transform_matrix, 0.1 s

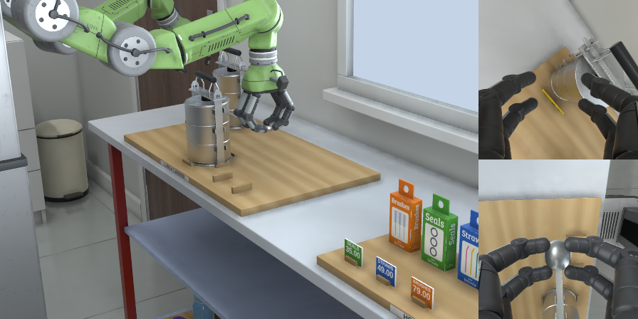R 442 -199 162, 0 0 -100, -100 -1 0, 14, tips 18 -16 130, 18 14 130, -18 14 130, -18 -15 130. L 551 357 208, 54 18 -82, 70 -64 32, 53, tips 19 34 147, 18 -34 147, -18 -34 147, -18 35 147. Base. Camera -409 -1628 678, 45 83 -33, 87 -49 -4
right matrix: 0.006 -1.000 0.001 0.442 -1.000 -0.006 0.001 -0.199 -0.001 -0.001 -1.000 0.162; gripper: 0.014; thumb: 0.018 -0.016 0.130; index: 0.018 0.014 0.130; middle: -0.018 0.014 0.130; ring: -0.018 -0.015 0.130
left matrix: 0.467 0.701 0.540 0.551 0.749 -0.638 0.180 0.357 0.471 0.320 -0.822 0.208; gripper: 0.053; thumb: 0.019 0.034 0.147; index: 0.018 -0.034 0.147; middle: -0.018 -0.034 0.147; ring: -0.018 0.035 0.147
base: 0.000 0.000 0.000

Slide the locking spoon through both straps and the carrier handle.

right matrix: 0.002 -1.000 0.000 0.442 -1.000 -0.002 0.001 -0.196 -0.001 0.000 -1.000 0.169; gripper: 0.011; thumb: 0.018 -0.015 0.130; index: 0.018 0.012 0.129; middle: -0.018 0.012 0.129; ring: -0.018 -0.012 0.129
left matrix: 0.467 0.701 0.540 0.552 0.749 -0.638 0.180 0.357 0.470 0.321 -0.822 0.208; gripper: 0.052; thumb: 0.019 0.035 0.147
